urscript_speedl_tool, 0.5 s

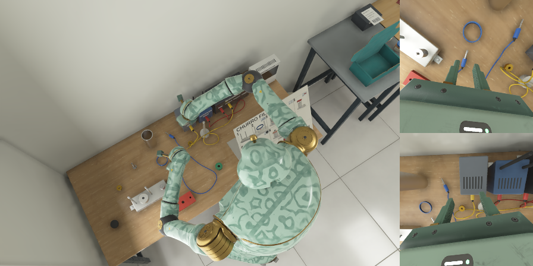R -144 1473 680, -19 96 21, 73 -1 68, 59. L -203 1533 466, -23 96 13, 51 0 86, 32. Base. Camera 1624, -5 92 38, 100 5 0

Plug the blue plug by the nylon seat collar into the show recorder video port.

speedl(in_tool([0.013, -0.082, 0.035, 0.04, 0.03, -0.14]), a=5) # right
rq_move(117) # right
speedl(in_tool([-0.039, 0.001, 0.087, 0.01, 0.00, 0.04]), a=5) # left
rq_move(182) # left
set_base([0.000, -0.001, 0.000])
